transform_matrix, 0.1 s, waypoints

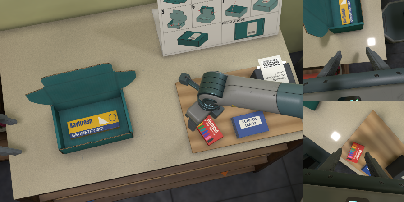R 565 -239 111, 1 0 -100, 53 -85 0, 78. L 626 324 129, 1 -34 -94, -100 -2 0, 83. Base. Camera 255 -6 1324, 31 -7 -95, -22 -97 0
right matrix: 0.851 0.526 0.007 0.565 0.526 -0.851 -0.002 -0.239 0.005 0.005 -1.000 0.111; gripper: 0.078
left matrix: 0.014 -1.000 0.010 0.626 -0.940 -0.017 -0.340 0.324 0.340 -0.005 -0.940 0.129; gripper: 0.083
base: 0.000 0.000 0.000

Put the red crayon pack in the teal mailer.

right matrix: 0.947 0.321 -0.003 0.548 0.321 -0.947 0.000 -0.264 -0.003 -0.001 -1.000 0.108
left matrix: 0.014 -1.000 0.010 0.626 -0.941 -0.017 -0.339 0.324 0.339 -0.005 -0.941 0.129
